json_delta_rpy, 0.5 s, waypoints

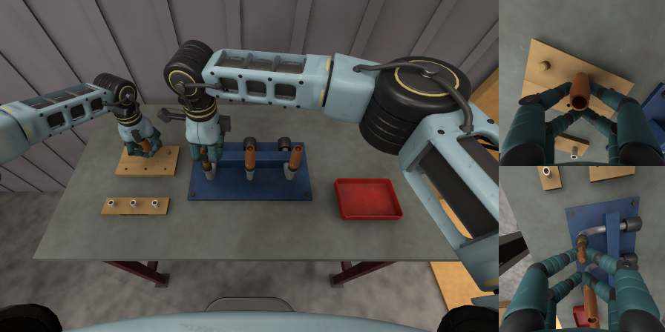R 453 92 181, 0 0 -100, 99 -14 0, 5, tips 19 -10 129, 19 11 130, -19 5 127, -19 -5 127. L 559 310 52, 0 2 -100, 39 -92 -2, 16, tips 19 14 130, 19 -18 130, -19 -5 126, -19 5 126. Base. Head 0 57. Camera 125 2 632, 55 0 -84, 0 -100 0

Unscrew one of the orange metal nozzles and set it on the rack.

{"right": {"position": {"x": 19.4, "y": 6.7, "z": 1.3}, "rotation": {"roll": 0.4, "pitch": 0.2, "yaw": 61.8}, "grip": 0.00, "thumb": {"thumb_x": 0.0, "thumb_y": 26.3, "thumb_z": -16.9}, "index": {"index_x": 0.0, "index_y": -40.2, "index_z": -32.7}, "middle": {"middle_x": 0.0, "middle_y": -32.3, "middle_z": -26.4}, "ring": {"ring_x": 0.0, "ring_y": 32.3, "ring_z": -26.4}}, "left": {"position": {"x": 0.1, "y": 0.2, "z": 0.3}, "grip": 0.01, "thumb": {"thumb_x": 0.0, "thumb_y": -28.8, "thumb_z": -15.7}, "index": {"index_x": 0.0, "index_y": 44.7, "index_z": -34.8}, "middle": {"middle_x": 0.0, "middle_y": 28.6, "middle_z": -21.6}, "ring": {"ring_x": 0.0, "ring_y": -28.7, "ring_z": -22.1}}, "base": {"forward": 0.7, "left": 0.3, "turn_left": 0.0}, "head": {"pan": 0.7, "tilt": -0.2}}
